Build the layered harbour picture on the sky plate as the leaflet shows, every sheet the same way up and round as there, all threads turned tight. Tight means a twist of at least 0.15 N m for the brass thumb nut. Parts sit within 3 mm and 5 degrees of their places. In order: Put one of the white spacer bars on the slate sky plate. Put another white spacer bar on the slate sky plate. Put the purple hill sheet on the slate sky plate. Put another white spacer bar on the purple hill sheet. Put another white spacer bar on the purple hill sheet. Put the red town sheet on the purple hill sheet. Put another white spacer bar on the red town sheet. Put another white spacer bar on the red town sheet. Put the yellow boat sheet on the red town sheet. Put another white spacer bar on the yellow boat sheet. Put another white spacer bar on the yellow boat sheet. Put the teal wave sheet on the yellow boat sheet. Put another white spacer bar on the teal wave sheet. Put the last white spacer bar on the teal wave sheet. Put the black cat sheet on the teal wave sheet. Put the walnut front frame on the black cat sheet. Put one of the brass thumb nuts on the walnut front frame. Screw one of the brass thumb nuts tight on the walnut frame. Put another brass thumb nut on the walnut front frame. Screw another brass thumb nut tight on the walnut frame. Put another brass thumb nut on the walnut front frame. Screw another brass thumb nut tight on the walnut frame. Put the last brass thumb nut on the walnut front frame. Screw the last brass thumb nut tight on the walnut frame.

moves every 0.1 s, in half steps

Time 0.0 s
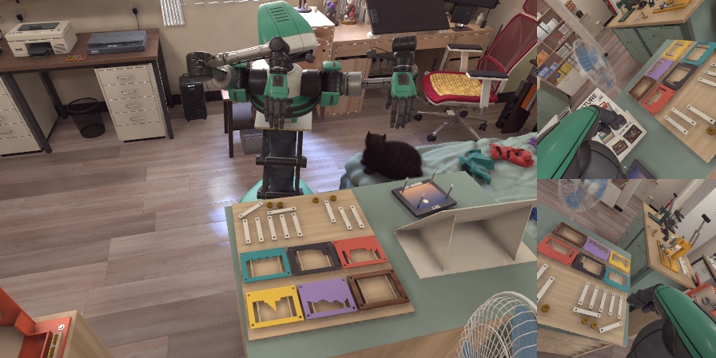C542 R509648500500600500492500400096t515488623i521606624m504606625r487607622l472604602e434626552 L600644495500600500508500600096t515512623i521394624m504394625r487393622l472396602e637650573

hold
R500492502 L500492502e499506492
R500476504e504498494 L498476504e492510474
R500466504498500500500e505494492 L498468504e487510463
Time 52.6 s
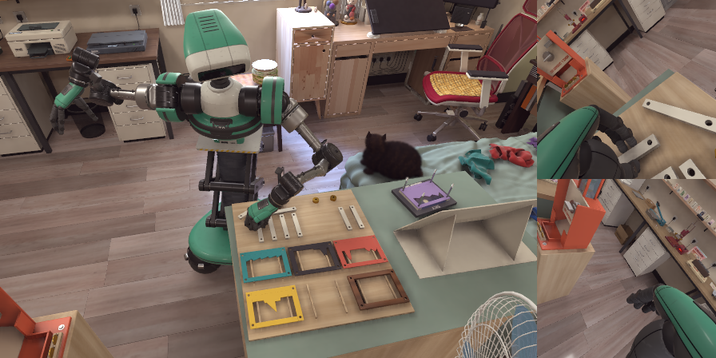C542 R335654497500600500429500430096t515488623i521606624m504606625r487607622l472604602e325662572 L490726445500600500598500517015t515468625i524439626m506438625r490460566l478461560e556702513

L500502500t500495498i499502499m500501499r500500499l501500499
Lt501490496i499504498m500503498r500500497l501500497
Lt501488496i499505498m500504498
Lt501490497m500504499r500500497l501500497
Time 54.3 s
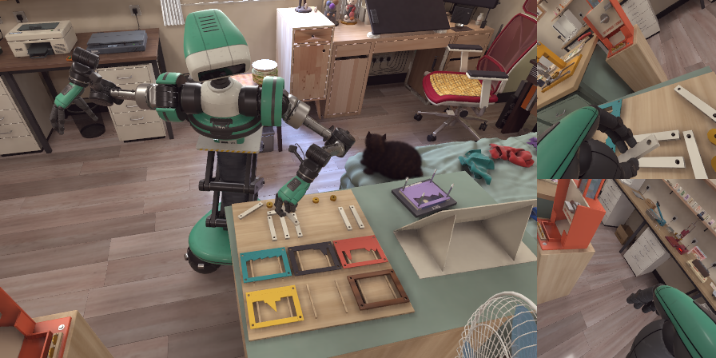C542 R335654497500600500429500430096t515488623i521606624m504606625r487607622l472604602e325662572 L517706447499600500576501565012t515466624i524439625m506439625r490458556l478459551e569693526

L629480507502426498500e520502577
L629478505502426500500
L631480507502424500500
L631482509502422498500
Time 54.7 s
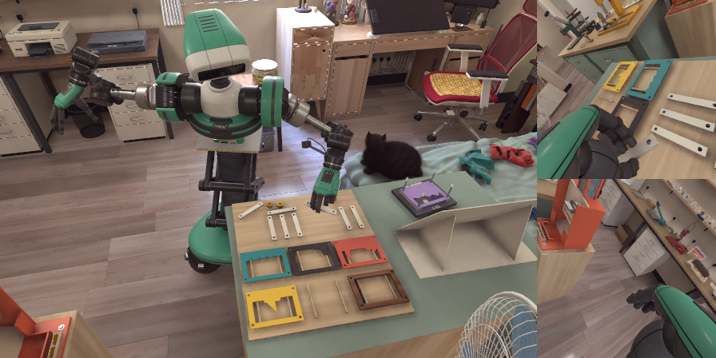C542 R334654497500600500429500430096t515488623i521606624m504606625r487607622l472604602e325662572 L543702448499600500532501595012t515466624i524439625m506439625r490457556l478459551e571695539

L631484511502422498500
L631484515502420498500
L632486521502418498500
L630490525502414498500
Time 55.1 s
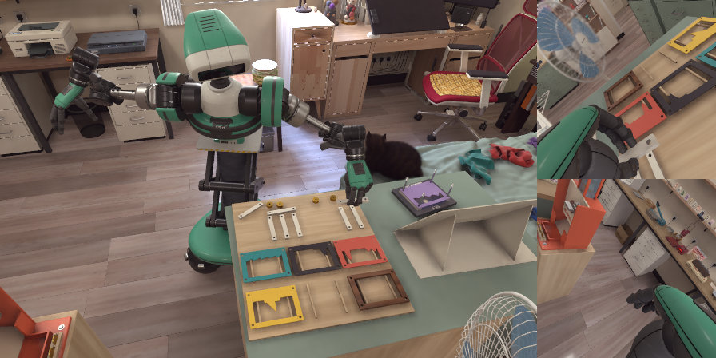C542 R335654497500600500429500430096t515488623i521606624m504606625r487607622l472604602e325662572 L570698452499600499475501597012t515466624i524439625m506439625r490457556l478459551e570698545

L629494531504412500500
L627496535504410500500
L625498541504408498500
L624500545502408498500
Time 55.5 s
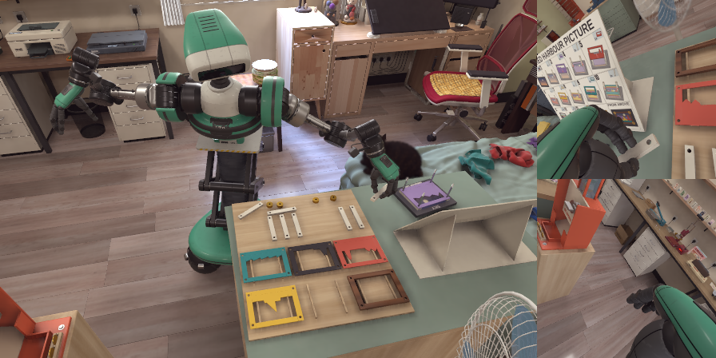C542 R335654497500600500429500430096t515488623i521606624m504606625r487607622l472604602e325662572 L596697459499600500422500562012t515466624i524439625m506439625r490457556l478459551e571696545

L622504549502406500500
L622504549504404500500
L622504549504404498500e521456478
L616504548504410498500e522448474
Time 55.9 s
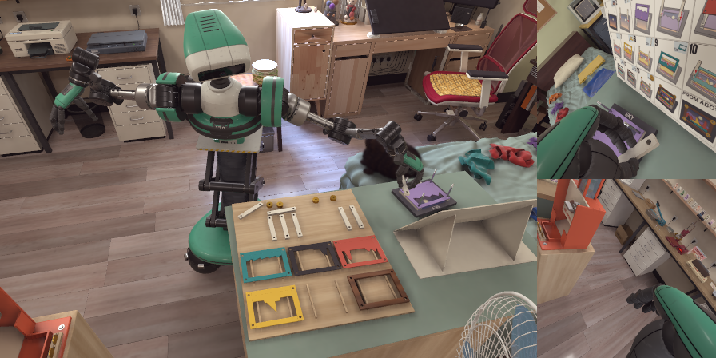C542 R335654497500600500429500430096t515488623i521606624m504606625r487607622l472604602e325662572 L618697468499600499400499508012t515466624i524439625m506439625r490457556l478459551e573691542

L603504543502420500500e518448473
L577510533502440500500
L543520519502466498500
L517522509502484498500
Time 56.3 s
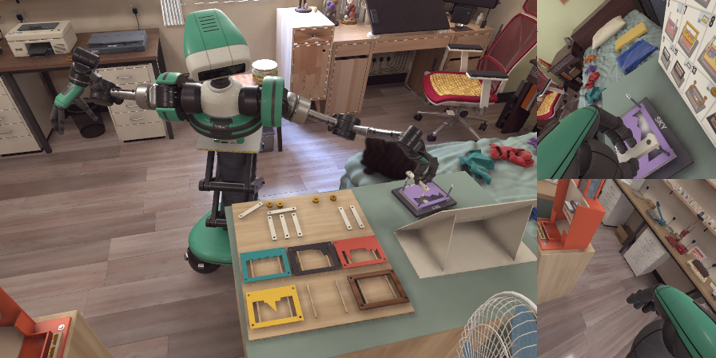C542 R335654497500600500429500430096t515488623i521606624m504606625r487607622l472604602e325662572 L635699475500600499406499465012t515466624i524439625m506439625r490457556l478459551e576683538

L504514504
hold
hold
hold
L500504500504500500500t501492498
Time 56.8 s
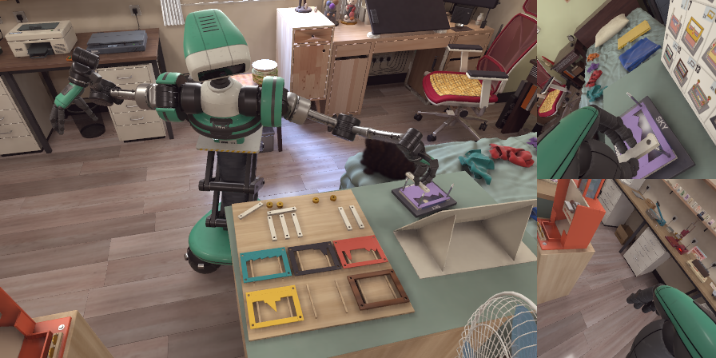C542 R335654497500600500429500430096t515488623i521606624m504606625r487607622l472604602e325662572 L635700475500600500407500463012t515466624i524439625m506439625r490457556l478459551e576683538

L500508502
L498510502504500500500
L498510502504500500500
hold
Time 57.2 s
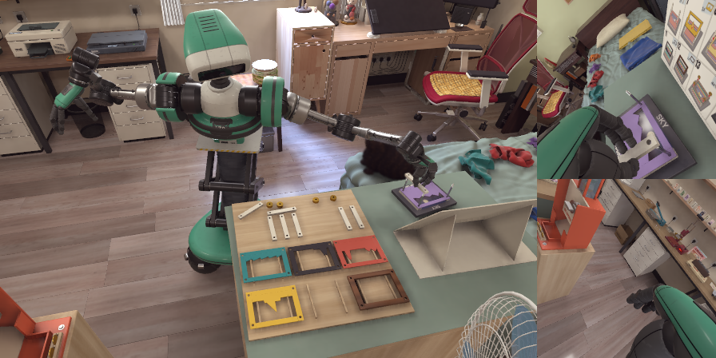C542 R335654497500600500429500430096t515488623i521606624m504606625r487607622l472604602e325662572 L635702476500600503407501463012t515466624i524440625m506439625r490457556l478459551e576683538

hold
hold
L500504500
L500510500
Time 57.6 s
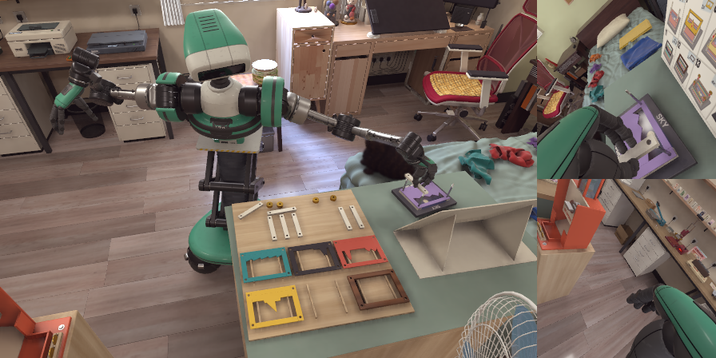C542 R335654497500600500429500430096t515488623i521606624m504606625r487607622l472604602e325662572 L635703476500600503407501463012t515466624i524440625m506439625r490457556l478459551e576683538

L500514500
L500512500
hold
hold
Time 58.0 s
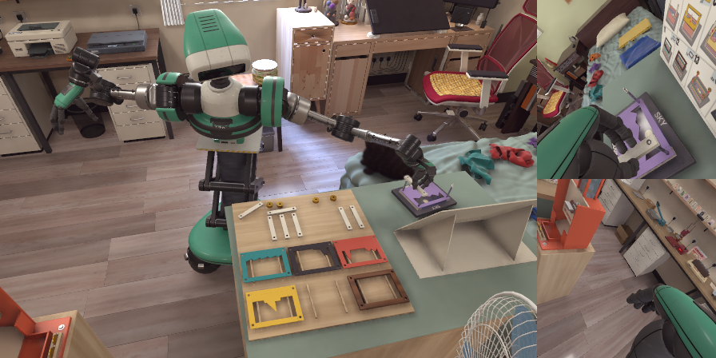C542 R335654497500600500429500430096t515488623i521606624m504606625r487607622l472604602e325662572 L635705476500600503407501463012t515466624i524440625m506439625r490457556l478459551e576684538

hold
L500502500
L500506500
L500520500
L500534502
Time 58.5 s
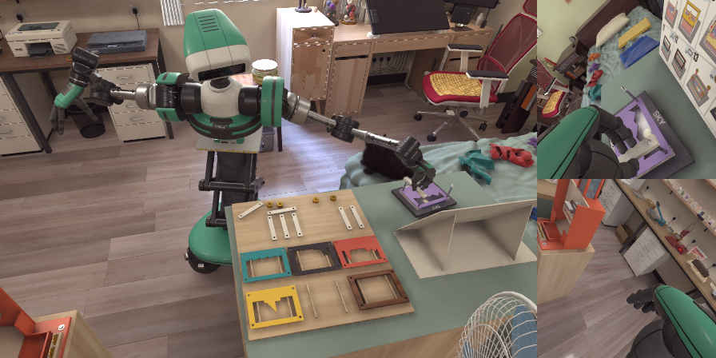C542 R335654497500600500429500430096t515488623i521606624m504606625r487607622l472604602e325662572 L635708476500600503407501463012t515466624i524440625m506439625r490457556l478459551e575685538

L500542502
L500542500
L498544500t500491498i499506499m500505498
L500542500e496512506
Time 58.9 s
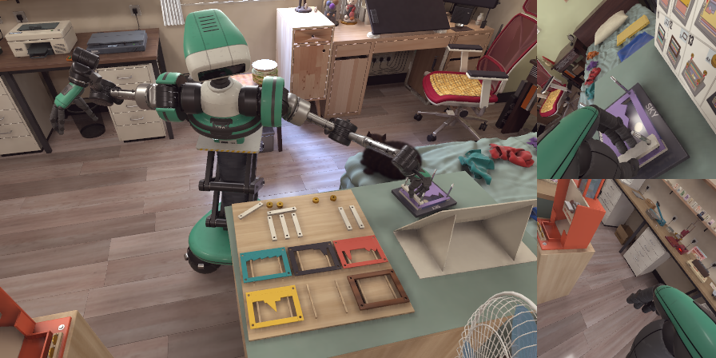C542 R335654497500600500429500430096t515488623i521606624m504606625r487607622l472604602e325662572 L635717476500600503407501463012t515467624i524440625m506439624r490457556l478459551e574689539

L500530500
L500516500
L498506500
hold
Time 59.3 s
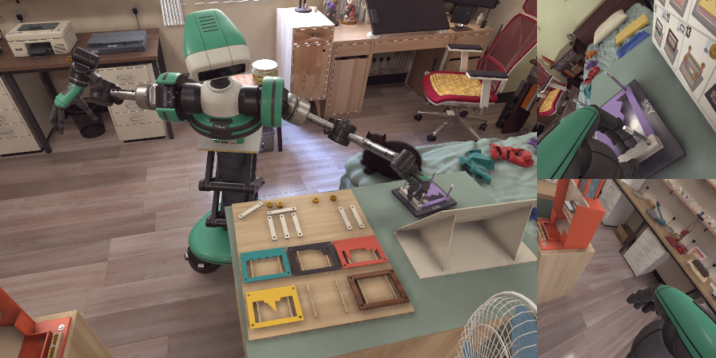C542 R334654497500600500429500430096t515488623i521606624m504606625r487607622l472604602e325662572 L635720476501600503407502463012t515467624i524440626m506440624r490457556l478459551e573690540

hold
Lt500493498i499504498m500504498
Lt500498499i500501499m500501499
L500502500t500501500i500499500m500499500
Lt500501500i500499500m500499500
Lt500502500i500498500m500498500
Lt500502500i500498500m500497500
Lt500505500i500495500m500495500r500501501l500501501
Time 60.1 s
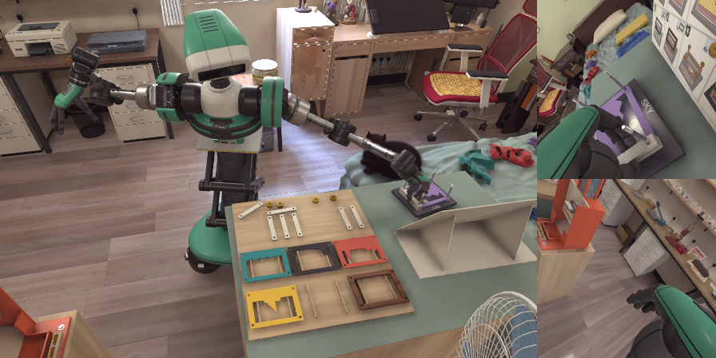C542 R335654497500600500429500430096t515488623i521606624m504606625r487607622l472604602e325662572 L635720476500600503407501463017t515469624i524438625m506437624r490457556l478459551e573691540

Lt500504500m500494501r500501502l501502503
Lm500494501r500502506l501502505
Lm501495501r500501504l500501503
Lm501496501r500501507l500500502
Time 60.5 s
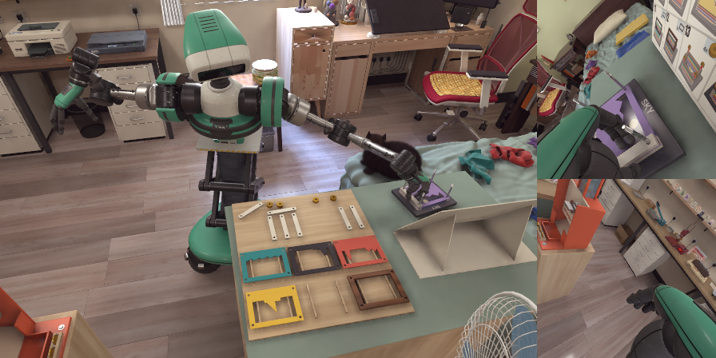C542 R335654497500600500429500430096t515488623i521606624m504606625r487607622l472604602e325662572 L635720476500600503407501463025t514473624i524433625m506431625r490459561l478461555e573691540

L500498500m501497501l500500502
L500496500
L500486500m500499501
L500468500m500503500r500500501l501500502
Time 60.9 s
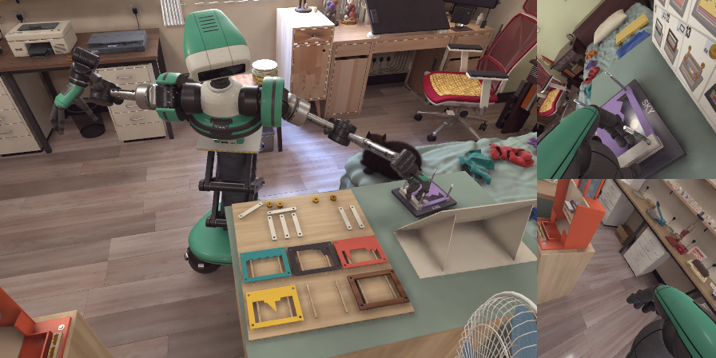C542 R335654497500600500429500430096t515488623i521606624m504606625r487607622l472604602e325662572 L635720476500600503407501463027t514473624i524433625m507429626r490460565l478461557e573690540

L500440500m499505500
L500412500
L498388500500502500500l500500501
L488378499500510500500
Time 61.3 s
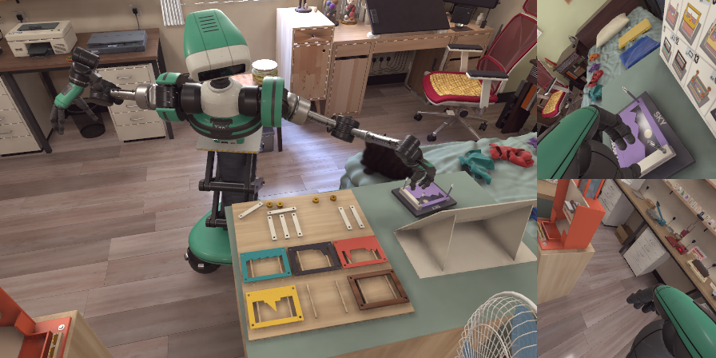C542 R335654497500600500429500430096t515488623i521606624m504606625r487607622l472604602e325662572 L635702476500600503407502464025t514473624i524433625m506433626r490460566l479461559e576684538

L456392497500538502500
L424416497500564502500
L402452497498584502500e486550533
L389480496498592502500
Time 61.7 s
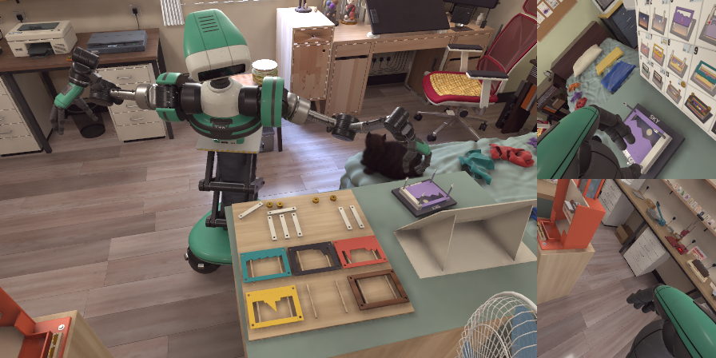C542 R335654497500600500429500430096t515488623i521606624m504606625r487607622l472604602e325662572 L621684475501600502400501503025t514473624i524433625m506434626r490460566l478461559e575686541

L385498496498596504500
L385500496500596504500e476554526
L387500494498598502500e487528539
L385500494498598502500e496504554
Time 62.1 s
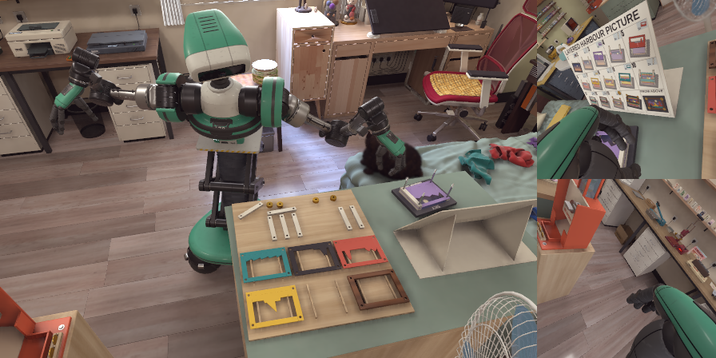C542 R335654497500600500429500430096t515488623i521606624m504606625r487607622l472604602e325662572 L597684473501600502425500566025t514473624i524433625m506434626r490460566l478461559e571696547

L383500496498596504500e497498544
L383500496498596504500e491512513
L383506494498598504500e487524491
L383508490498598504500
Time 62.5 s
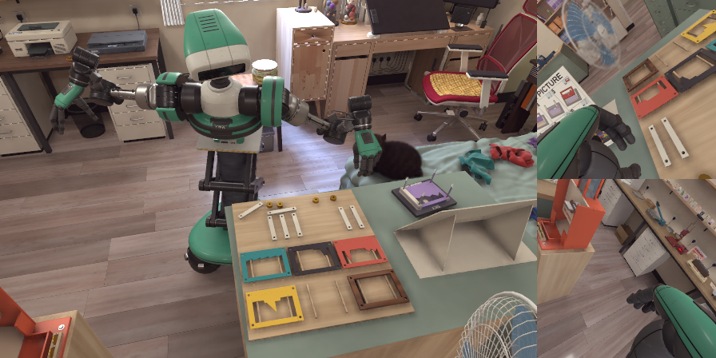C542 R335654497500600500429500430096t515488623i521606624m504606625r487607622l472604602e325662572 L573684472502600501484500599025t514473624i524433625m506434626r490460566l478461559e570698552

L383516492500598504500
L385524494498598504500
L385534494498596504500
L383542494500596504500
